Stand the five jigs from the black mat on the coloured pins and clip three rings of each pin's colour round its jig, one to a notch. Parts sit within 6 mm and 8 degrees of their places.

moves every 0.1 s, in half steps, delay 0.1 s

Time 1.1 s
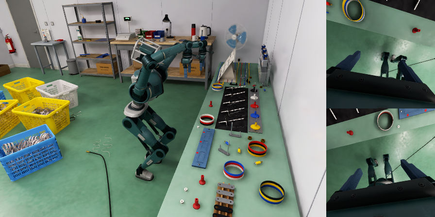C528 R537634628499600500469500405110e471597599 L579652723500600499468499405110e527616774

hold
R500496500 L500496500
R500484500e500484500 L500484500e500484500
R500468500e500466500 L500468500e500466500
R500454500e500456500 L500454500e500454500
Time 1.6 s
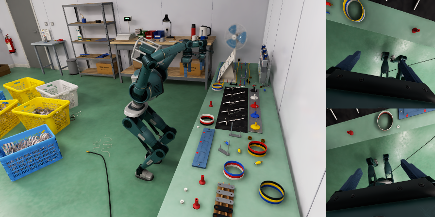C528 R537631628499600500469500405110e471596599 L579650723500600499468499405110e527615774

R500446500e502456501 L500446500e500454497
R500448500e503456503 L500446500e500454497
R500454500e502456501 L498454499e500456500
R500458500e500456500 L500458500e500456500
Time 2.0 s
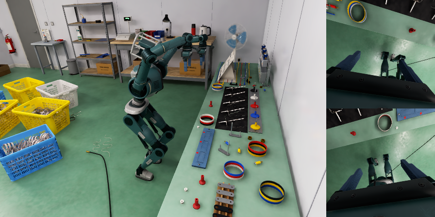C528 R537621628499600500468500405110e471587600 L579639723500600499468499405110e527605774

R500458500e500456500 L500458500e500456500
R500460500e500458500 L500458500e500458500
R500458500e500458500 L500458500e500458500
R500458500e500458500 L500460500e500458500
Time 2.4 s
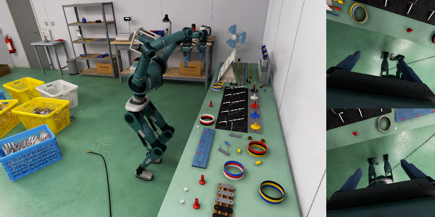C528 R537612628499600500468500405110e471578600 L579630723500600499468499405110e527596774

R500466500e498458499 L500466500e500460503
R500478500e498466496 L500478500e502468504
hold
hold
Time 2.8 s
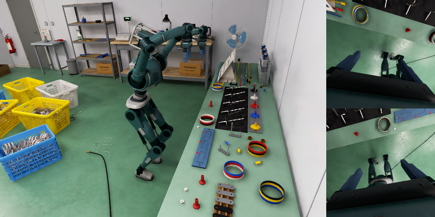C528 R537606628499600500469500405110e471570599 L579624723500600499468499405110e527588774

hold
hold
hold
hold
R500500500 L501506498500502500500
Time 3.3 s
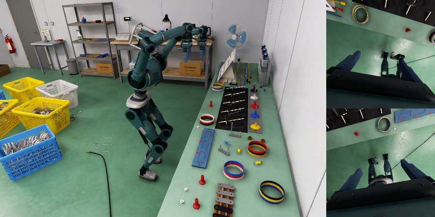C528 R537606628499600500469500405110e471569599 L579625723500600499468499405110e527588774

L502518494500504500500e512514505
L506530490498506499500e519528509
L508542488498508496500e525540514
L508552485497510495500e527550518
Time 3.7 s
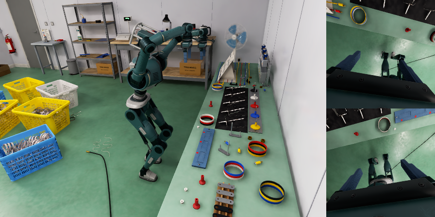C528 R537606628499600500468500405110e471569599 L580629721501600499465499406110e529590775

L509556484494510492500e528558522
L510558485492508488500e524566527
L511556488492506485500e519572530
L511552494489504482500e513576533
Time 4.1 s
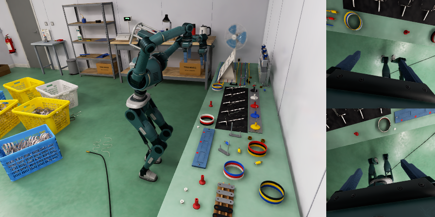C528 R537606628499600500468500405110e471569599 L582641718508600495459499409110e535602779

L514544499486502480500e505578537
L515536508486498477500e495574539
L514526515488494474500e487570539
L514516520488492474500e482562535
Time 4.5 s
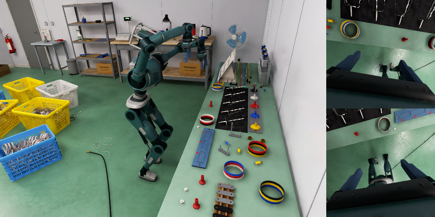C528 R537606628499600500469500405110e471569599 L585649719523596486459497409110e536618787

L516508524490490475500e478548531
L514504526493490475500e476538527
L512498526496490478500e478534526
L509496524496492480500e479526521
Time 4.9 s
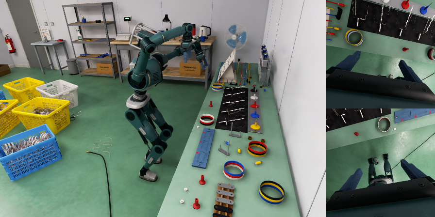C528 R537606628499600500468500405110e471570599 L588651724542589483465498406110e532629794

L505496518496494486500e481518518
L502498513499496492500
hold
hold
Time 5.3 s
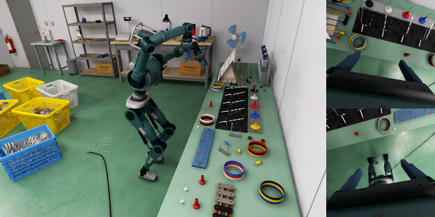C528 R537606628499600500468500405110e471569599 L589650728550585484469500405110e528633797

L500498500500500500500
hold
hold
R502500501
R503502505504502498500
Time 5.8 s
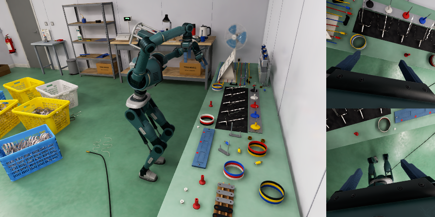C528 R537606628499600500468500405110e471569599 L589650728550585484469500405110e528633797

R507506514510504498500
R510508522515508498500
R515510532521510494500
R518510543527514494500
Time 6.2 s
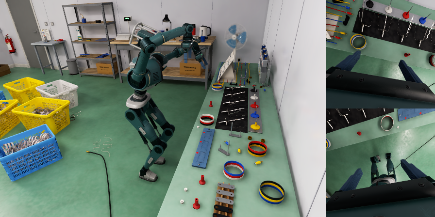C528 R538607631501600506466506406110e472570598 L589650728550585484469500405110e528633797

R522508551534518495500
R524504558542522497500
R524498564548526500500
R524490569554532502500
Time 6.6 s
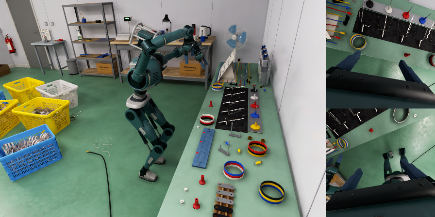C528 R543608641506596529455529415110e473573594 L589650728550585484469500405110e528633797

R526478571560536507500e512530462
R526466571566540513500e513536458
R530454563572544521500e511538457
R532440555578548529500e509538457
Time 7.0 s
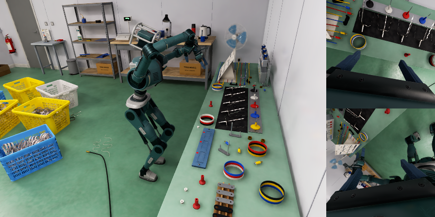C528 R548604656514577563435555448110e476578587 L589650728550585484469500405110e528633797

R535428539583550536500e507540456
R541418520586550544500e504544456
R547414498591548551500e504548456
R551416475595546559500e501550456
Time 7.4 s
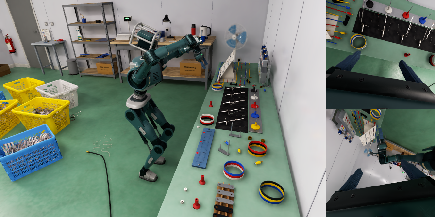C528 R556590664528536589413548508110e477586578 L589650728550585484469500405110e528633797

R556424451596546566500e497550458
R560436425600544571500e494552458
R563452404603540574500e493554459
R563474385604538575500
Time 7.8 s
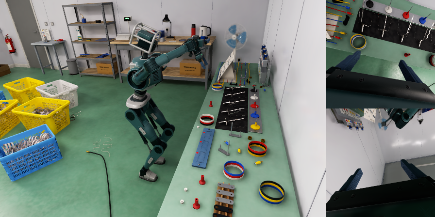C528 R567574655552492585415484551110e477596570 L589650728550585484469500405110e528633797

R560500374604536575500
R552526368604536575500
R545552364605536574500e482556469
R531576365604536573500
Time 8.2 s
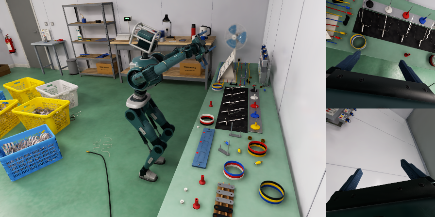C528 R579573630581476553457414527110e474607562 L589650728550585484469500405110e528633797

R517594371599538569500
R501610381596538566500 L500500500
R485620396591540564500
R468626406585542561500e473540482
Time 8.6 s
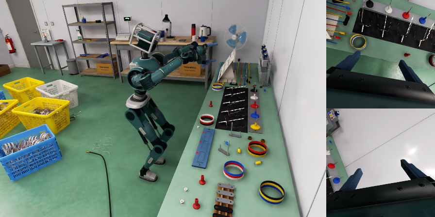C528 R583592603598497517503407462110e468617556 L589650728550585484469500405110e528633797

R453624417576544556500e472540483
R441622424569546552500e468534485
R432612435561546548500e465526488
R424600444555544546500e464522490
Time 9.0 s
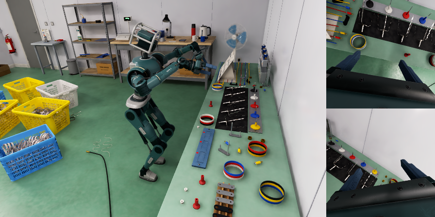C528 R576615587596529497515443420110e462625553 L589650728550585484469500405110e528633797

R422590453547542544500e465518491
R421578463538540539500e471518493
R423568470532536536500e473514495
R428556476528534532500e473512495
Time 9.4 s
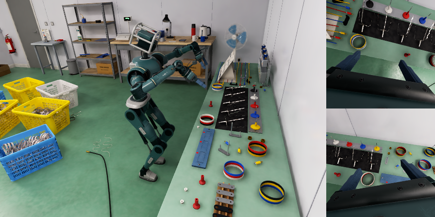C528 R558637576576563486496483402110e454629551 L589650728550585484469500405110e528633797

R434544482522530527500e477512496
R442538487517524523500
R453528490513518519500
R464522492508514515500
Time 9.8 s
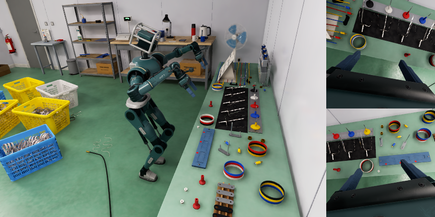C528 R544647572558580484477497403110e449632550 L589650728550585484469500405110e528633797

R477514496506510511500
R489508498503506505500
R496502499
hold
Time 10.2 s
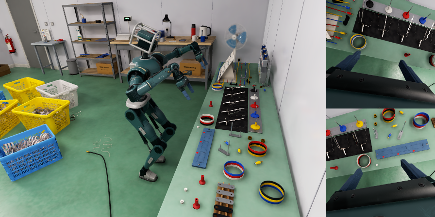C528 R538650571551585484469500405110e448632550 L589650728550585484469500405110e528633797

hold
hold
B502502500
B508507500
B516513499
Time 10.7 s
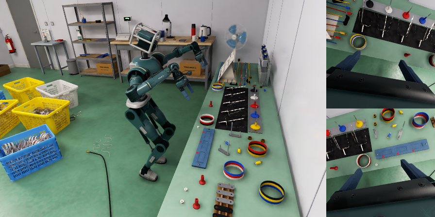C528 R538650571550585483469500405110e448632550 L589650728550585484469500405110e528633797

B524520499
B530526498
B535530498
B539533498
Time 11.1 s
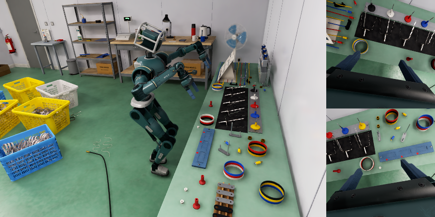C528 R548650575551585483469500405110e458632555 L600650732550585484469500405110e540633801

B543535498
B543536498
B543537498
B541535498
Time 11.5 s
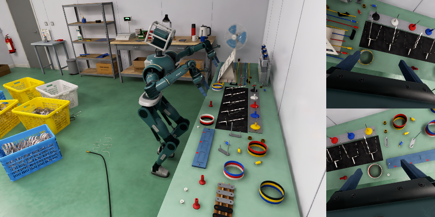C528 R569650582550585483468500405110e478632563 L621650739550585483468500405110e561633809

B538532498
B534529499
B528524499
B522518499
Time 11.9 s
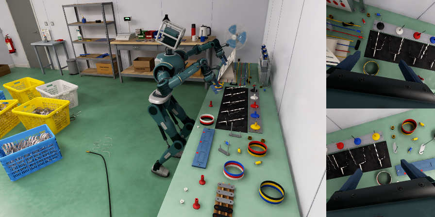C528 R588650590550585483468500405110e497632571 L641650746550585483468500405110e581633816

B515512499
hold
hold
hold
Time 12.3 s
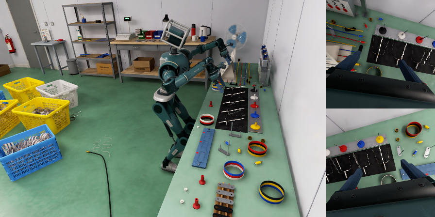C528 R596650593550585483467500405110e505632574 L650651749550585483467500405110e590633819

hold
hold
hold
hold
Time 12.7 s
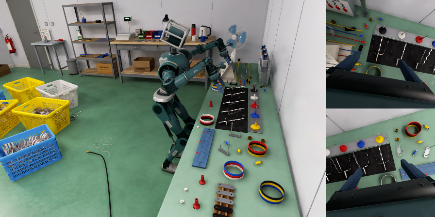C528 R596650593550585483467500405110e505632574 L649650749550585483467500405110e590633819

R500518500502500504460 L500518500502500504460
R503540500503498508460 L503542500503500508460
R504570501504498514460 L503570500504500514460
R504592501505498518460 L503590500505500518460
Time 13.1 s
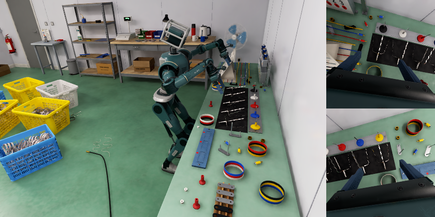C528 R596654593548586484468500405099e505633574 L649654749548586484467500405101e590634819

R504604501506498521460 L503602500507500519460
R506604500507498519460 L504604498507500519460
R506602500507498519463 L503604500507500519461
R504604501506496521500 L503604500506500521500
